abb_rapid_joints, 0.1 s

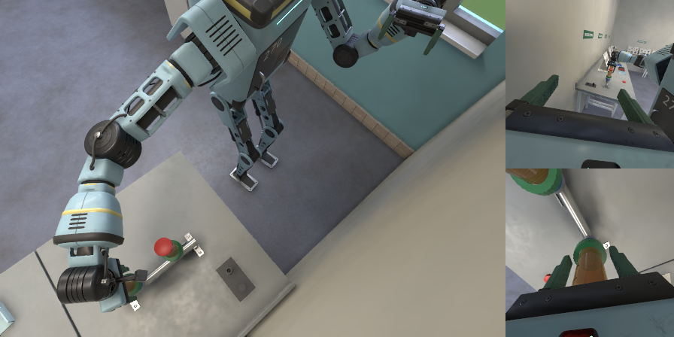R joints -28 75 49 53 -104 89 -110, 177 -826 138, 0 0 -100, 88 -47 0, 70. L joints 50 0 7 118 88 -98 151, 413 82 432, 7 -100 -7, -99 -6 -9, 110. Torso joints 500. Base. Camera 443 -631 941, -23 33 -92, 80 60 1
T_ROB_R: MoveAbsJ [-27.7,74.6,48.5,52.6,-103.9,88.9,-110.2], vmax, fine, tool0;
T_ROB_R: g_MoveTo 69.8;
T_ROB_L: MoveAbsJ [50.0,0.1,6.6,118.0,88.0,-97.9,150.6], vmax, fine, tool0;
T_ROB_L: g_MoveTo 110.0;
Set_torso [499.9];
Set_base [0.0,0.0,0.0];

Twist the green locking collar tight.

T_ROB_R: MoveAbsJ [-28.7,74.9,48.9,52.5,-103.2,88.8,-127.6], vmax, fine, tool0;
Set_base [0.0,-0.1,0.0];
